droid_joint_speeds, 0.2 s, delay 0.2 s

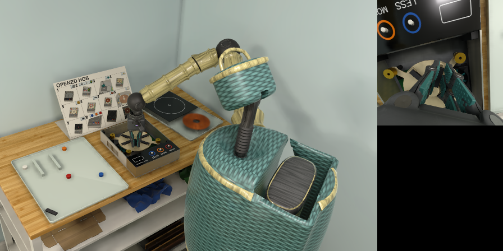R joints 124 49 40 115 -78 -60 -76, 663 -275 88, 0 0 -100, 77 64 0, 13. Torso joints 683. Base. Camera -215 926 1233, 37 -74 -57, -86 -50 10

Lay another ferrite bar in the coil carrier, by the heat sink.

[0.00, 0.00, 0.00, 0.00, 0.00, 0.00, 0.00, 0.92, 0.000, 0.000, 0.000, 0.00]
